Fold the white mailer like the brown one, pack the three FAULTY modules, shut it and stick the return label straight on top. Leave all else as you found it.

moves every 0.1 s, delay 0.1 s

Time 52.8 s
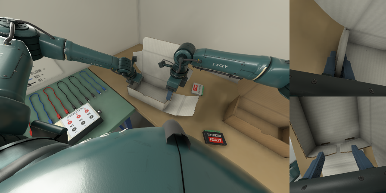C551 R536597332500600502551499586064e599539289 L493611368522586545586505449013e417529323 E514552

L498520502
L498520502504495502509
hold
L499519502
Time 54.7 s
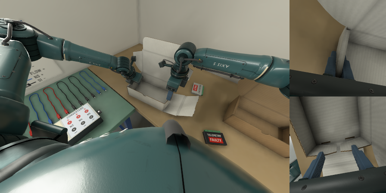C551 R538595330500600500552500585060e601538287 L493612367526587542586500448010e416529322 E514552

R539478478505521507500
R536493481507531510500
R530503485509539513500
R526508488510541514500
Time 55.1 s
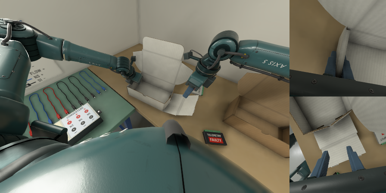C551 R553584321492599510575500566042e619535271 L493612367526587542586500448010e416529322 E514552

R525509490511542514500
R525509490510542514500
R526510489510541515500
R529514488511540516500
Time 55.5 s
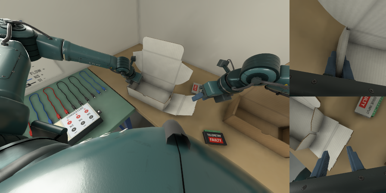C551 R565588316484592535599513510042e631540248 L493612367526587542586500448009e416529322 E514552

R528520488510535516500
R517535494509518517500
R505546500509502516500
R501532501506497509500
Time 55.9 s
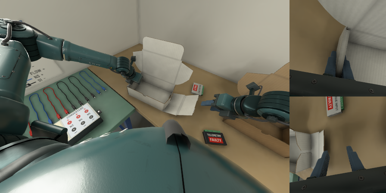C551 R575598312483581556587539470042e635544226 L493612367526587542586500448009e416529322 E514552

R500512500
hold
hold
R488497517501499503500e499502519
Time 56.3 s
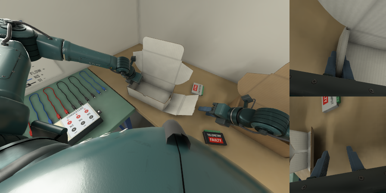C551 R576606312475576560584548475042e635546222 L493612367526587542586500448009e416529322 E514552

R476491531502497504500e497505536
R467485533501498503500
R463481527
R465479523500500500500
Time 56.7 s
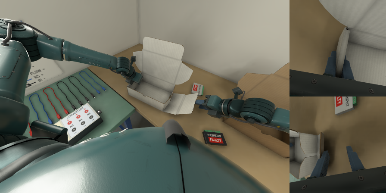C551 R567602322471574561583552478042e634548234 L493612367526587542586500448010e416529322 E514552

R468479520
R470484518e488499535
R471489519
R472495519
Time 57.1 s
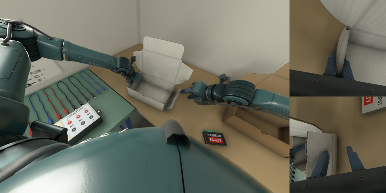C551 R552593331471574561583552478042e629549252 L493612367526587542586500448009e416529322 E514552

R472499518
R477507514
R483514511
R488518508499500498500
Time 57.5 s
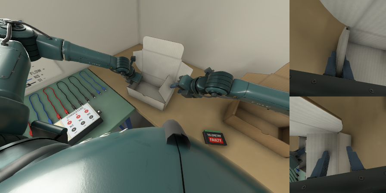C551 R541593338471574561583551477041e622552265 L492612367526587542586500449009e416529322 E514552

R492521505496502494500e486504517
R495524505491508486500e475498530
R498525505487512479500
R500525504485514475500
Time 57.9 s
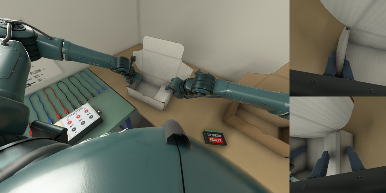C551 R537600341481579558586542470042e614553274 L492611367525587542586500449009e416529322 E514552

R502522503485513476500
R502514501491508485500
R502505500497503494500
hold
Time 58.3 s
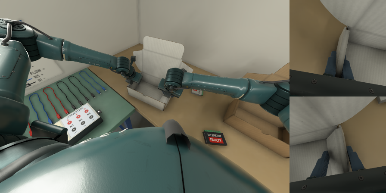C551 R537608342516589542586508450042e597552288 L493611367525587542586500449009e416529322 E514552

hold
R505501500498501497460
R508501499497503495460
R507499499498503496462
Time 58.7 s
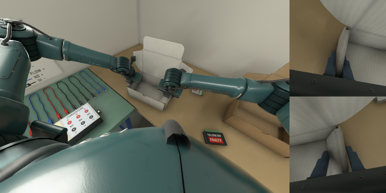C551 R538608341519590540586504449038e596552289 L493611367525587542586500448009e416529322 E514552

R505497498499501498500
R505497498
R503499499
R500498501
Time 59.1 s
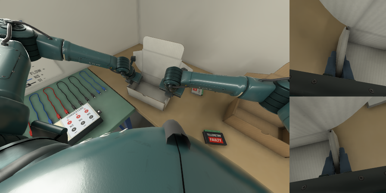C551 R541607341523590538585501447009e596551289 L492611367525587542586500449010e416529322 E514552

R500497501
hold
hold
hold
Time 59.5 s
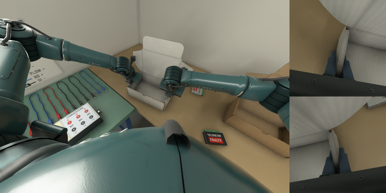C551 R541606340524590538585500447009e596550289 L492611367526587542586499448009e415529322 E514552

R501507500503501497509 L501503501503501499509
R501514500506502493500 L501501501
R501516499504502492509
R501516498499503494500
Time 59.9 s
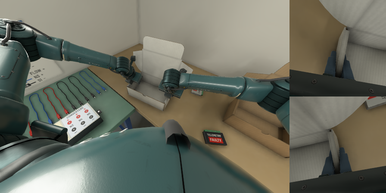C551 R541608341528586542584499446010e595551289 L492611367526587543586500448010e415529322 E514552

R501514499498503496509 L500502500501500499500
hold
hold
hold
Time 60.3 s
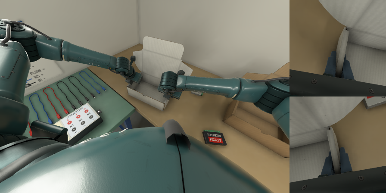C551 R541609341530587541584497446012e594552290 L492611368526586543585500448010e415529322 E514552

R501516500500504495500
R502520499499504494500
R502520499500505494509
hold
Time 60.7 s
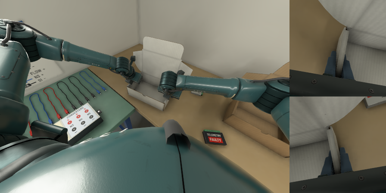C551 R541610341530587539584496446012e593552290 L492611368526586543586500448010e415530322 E514552

R502519500
hold
hold
R502518501502504493500
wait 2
R501510501505502498505
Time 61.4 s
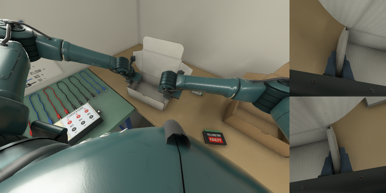C551 R541610340530588538584495446012e593552290 L492611368526586543586500448010e415530322 E514552

R500503502507499501500
R500502502506498500505
hold
R501504501504498497505
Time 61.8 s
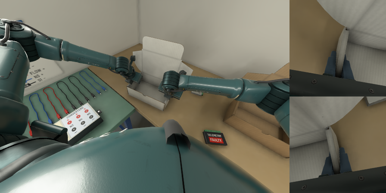C551 R541609340526588541584500446010e595552289 L492611367527586544586500448010e415529322 E514552

hold
L501503501
hold
hold
R499493500501498499540e500492502 L498488496498500501540e500489499
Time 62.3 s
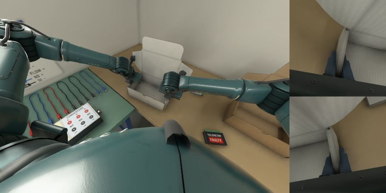C551 R541609340526587542585501447009e596552289 L492611367526586544586500448010e415529321 E514552

R497480498499498500540 L495472492496499503500
R493462491497499502535 L494457488495500503500
R492450485494499504500 L491453484493501504500
R502449485491499505500 L485455480493505506500
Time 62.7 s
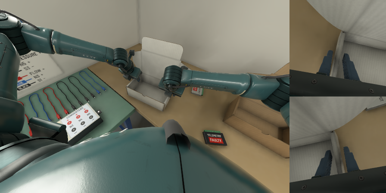C551 R539601338524589540585501448033e596547289 L490600364523589539586500449029e412522319 E514552

R517457488490499505500 L479462475493511507500
R537474493490499505500 L471474469494518509500e474489478
R552491497491499505500 L463486464495525510500e468495473
R559500499491498505500 L459492462495528511500e467504472
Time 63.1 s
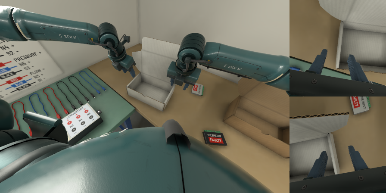C551 R546583333516595528586500450050e605539284 L481584354518594528577504436050e403515311 E514552

R559501499491498505500 L458493463495528511500e468509471
R559502503491498505500 L458493463495529511500
R555505509491498504500 L461494465496527511500
R541514525492499504500 L476497479497517507500
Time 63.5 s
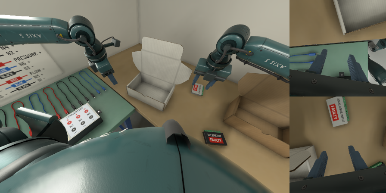C551 R572583333507599514588500452050e619540270 L463580338512598515542509410050e389518298 E514552

R527523540493499503500 L491500493
R516528547494498502500
R510526547496499502500
R505518532498499501500
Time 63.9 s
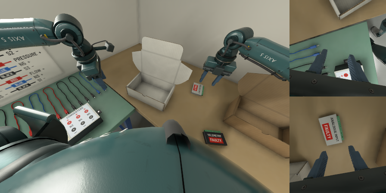C551 R586591347501600503589500454050e614543276 L456579332508599512528509404050e384521293 E514552

hold
hold
hold
hold
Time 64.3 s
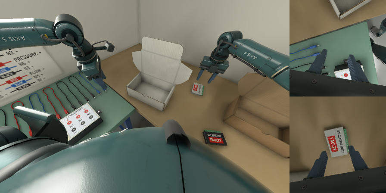C551 R587595355499600500589501455050e607544282 L456579332508599512528509404050e385521294 E514552

hold
R500500501
R499500501
hold
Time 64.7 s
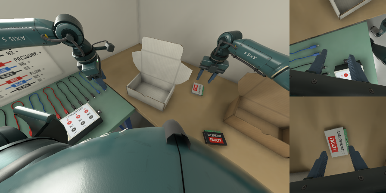C551 R587595355500600501589501455050e607544282 L457579332508599511528509404050e385521294 E514552

hold
hold
R500516499500501500538
R499532499
R499535499
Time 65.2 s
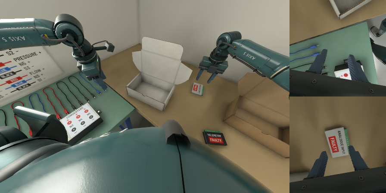C551 R587597355500600501589501455052e607545282 L457579332508599512528509404050e385521294 E514552

R500530500
R500523499
R500517499
R500509500
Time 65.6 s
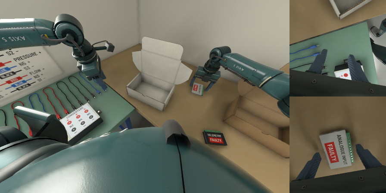C551 R586611355500600500589501454088e606551282 L457579332508599511528509404050e385521294 E514552

hold
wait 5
R501500500
hold
hold
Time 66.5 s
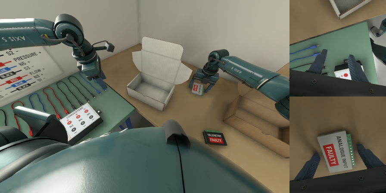C551 R587613355500600501589501454088e606552282 L457579332508599511528509404050e385521294 E514552

hold
R500500499500500500465
hold
R500500500
hold
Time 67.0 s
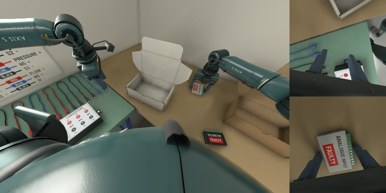C551 R587613355500600501589501454073e606552281 L457579332508599511528509404050e385521294 E514552

hold
hold
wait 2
R500478500
R498456498
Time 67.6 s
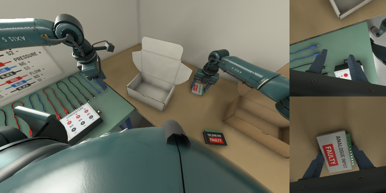C551 R587613355500600501589501454065e606552281 L457579332508599511528509404050e385521294 E514552

R492448488500495500500
R485453475499490500500
R479463464499486500500
R474471456499483501500
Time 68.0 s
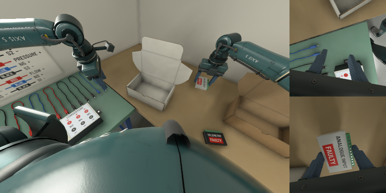C551 R583593349500600501592500461065e611544279 L457579332508599511528509404050e385521294 E514552

R472475452499481501500e517488483
R471474451499481501500
R472475451499481500500
R471475451499480500500
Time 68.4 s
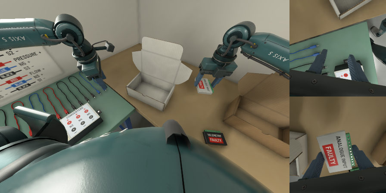C551 R572581330500600501599500487065e619539271 L457579332508599511528509404050e385521294 E514552

R471475452499481501500
R470476455499480501500e500479498
R463486473499477501500e489481512
R455496495499475501500e475490528
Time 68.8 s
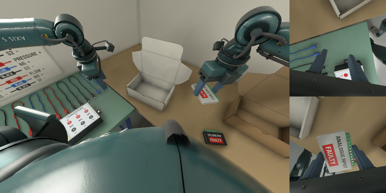C551 R559571309500600501599499516065e621533268 L456579332508599511528509404050e385521294 E514552

R454508519499476500500
R456516534500478500500
R459520540501480501500
R460520541501481501500
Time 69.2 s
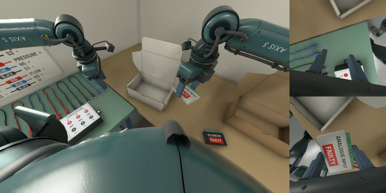C551 R540573315501600499587500550065e607532282 L457579332508599511528509404050e385521294 E514552

R460520542501481500500
R460521542502481500500
R461523540502481500500
R464526538501482501500
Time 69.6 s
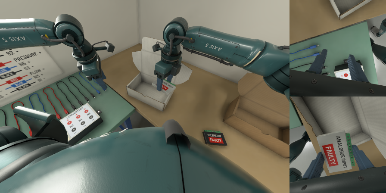C551 R523582333501600499569500573065e587536294 L457579332508599512528509404050e385521294 E514552

R474534528501487501500
R485543517501492500500
R494547507501497500500
R499546503
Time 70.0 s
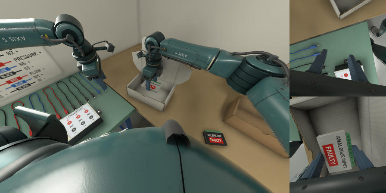C551 R511596345501600500553500585065e571542299 L457579332508599512528509404050e385521294 E514552

R501536501
R501524500
R500512500
hold
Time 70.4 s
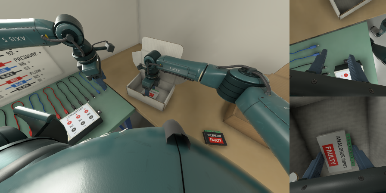C551 R511612345500600500552500585065e569550298 L457579332508599511528509404050e385521294 E514552

R500500500
hold
R500499500500500500516
R500490500
R500477500
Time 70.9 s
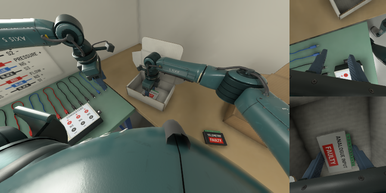C551 R511613345500600500552500585065e569551298 L457579332508599511528509404050e385521294 E514552

R502460498
R506450495500499500500
R520459482500496500500
R534477469500493500500
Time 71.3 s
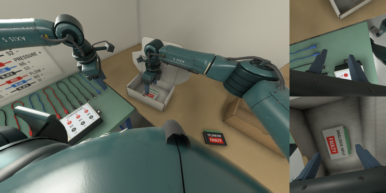C551 R512597344500600500552500586081e572543298 L457579332508599511528509404050e385521294 E514552

R542493461499492501500
R545501458499492500500
R545504457499492500500
R545505457499492500500
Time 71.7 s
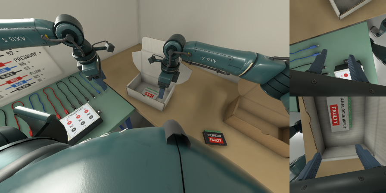C551 R528591329500600501542499591081e594540291 L456579332508599511528509404050e385521294 E514552

R545505458499492500500
R546504458499492500500
R545504458499492500500
R545505457499491500500
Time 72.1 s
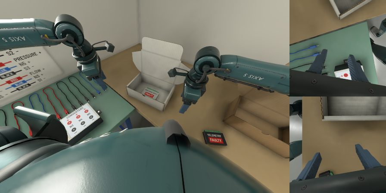C551 R548593311500600502531499595081e615541275 L457579332508599511528509404050e385521294 E514552

R545504458499491500500
R545504458499492500500
R545504458499492500500
R542504461499492500500
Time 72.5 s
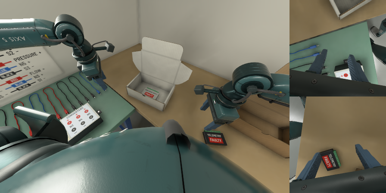C551 R568594293500600501519499598081e630542250 L456579332508599511528509404050e385521294 E514552

R526503476
R509502491 L500500500
hold
hold
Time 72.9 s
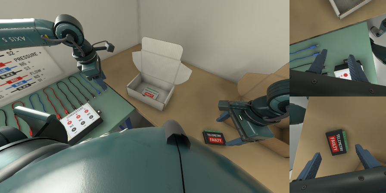C551 R579595282499600501511499599081e635541231 L457579332508599511528509404050e385521294 E514552

R501516499500500500503
R502532498
R502535498
R501530499e498506503
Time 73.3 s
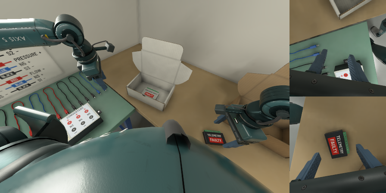C551 R579602281499600500511500599084e635543230 L457579332508599511528509404050e385521294 E514552

R500523500
R500517500
R500509499
hold
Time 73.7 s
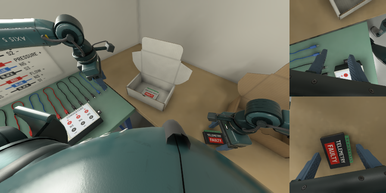C551 R580613281499600500511500599084e635545231 L457579332508599512528509404050e385521294 E514552

hold
hold
R500500501500500499464
hold
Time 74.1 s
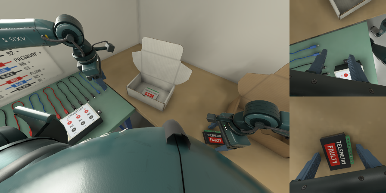C551 R580614281500600500512500599082e635546231 L457579332508599511528509404050e385521294 E514552

R500499500
hold
hold
hold
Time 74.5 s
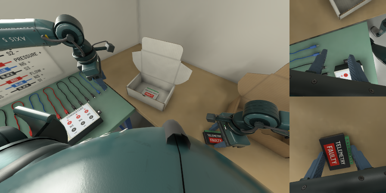C551 R580613281500600500511500599059e635546231 L457579332508599511528509404050e385521294 E514552

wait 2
R500478501
R498458503500501500500
R487455512500503500500
R475464522499504500500
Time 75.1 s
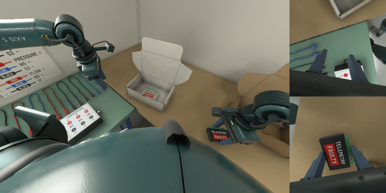C551 R579602282500600501513499599059e635543231 L457579332508599512528509404050e385521294 E514552

R465478532499506500500e486494557
R459490538500507500500
R457495540500507500500
R456495540501508500500
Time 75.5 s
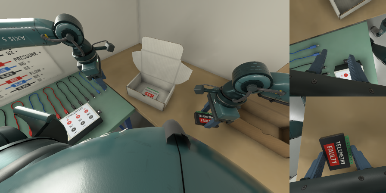C551 R563593297501600500522500598059e629540254 L457579332508599511528509404050e385521294 E514552

R456496540501508500500
R456496541501508500500
R457496541501508501500
R457496540501508501500
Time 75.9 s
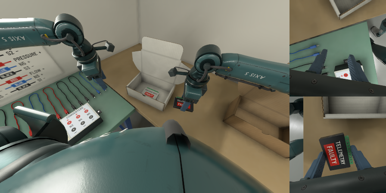C551 R544591314501600500534500594059e613541277 L457579332508599512528509404050e385521294 E514552

R457496540501507500500
R457495542501507500500
R458495542501508500500
R459498540501508500500
